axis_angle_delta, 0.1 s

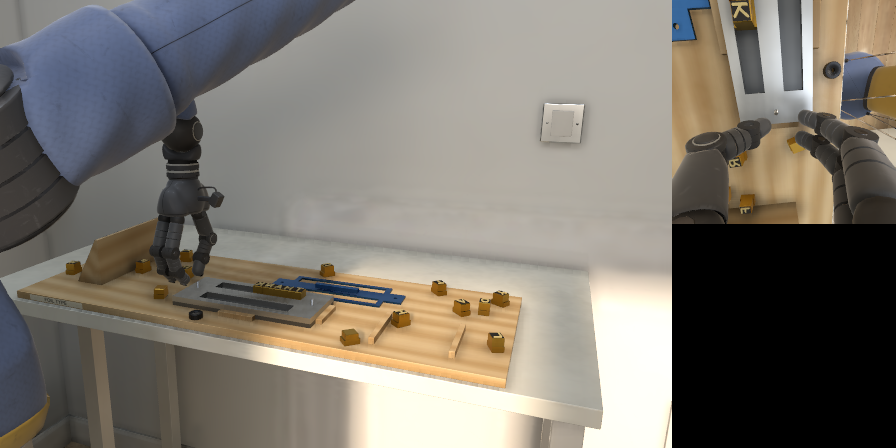R 606 2 71, -5 -3 -100, -100 4 5, 32, tips 0 -28 176, 15 27 178, -15 26 178. Base. Camera -232 -723 447, 87 42 -26, 44 -90 1

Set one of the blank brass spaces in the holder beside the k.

position: -1.6 3.7 0.0; rotation: 0.12 0.11 0.99 4.6; gripper: 3.2; thumb: 0.0 0.0 0.0; index: 0.0 0.0 0.0; middle: 0.0 0.0 0.0
base: 0.0 0.0 0.0
